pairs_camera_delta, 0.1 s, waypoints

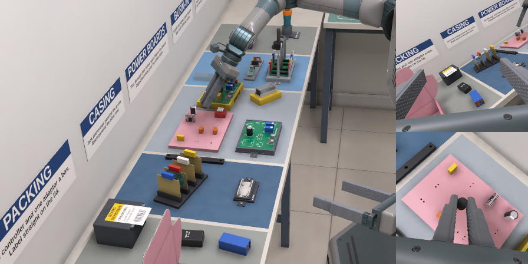R 28 -105 2043, -47 83 30, -33 -48 81, 16. L 311 142 1314, -76 -23 61, 64 -18 74, 128. Base. Camera 1871, -7 -85 -53

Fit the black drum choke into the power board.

R: position x=+57 y=-5 z=-1 rotation rx=-1.4 ry=-16.3 rz=-10.5 grip=-16 | L: position x=+0 y=+1 z=+0 rotation rx=-0.1 ry=+0.0 rz=+0.0 | base forward=+0 left=+0 turn_left=+0.0
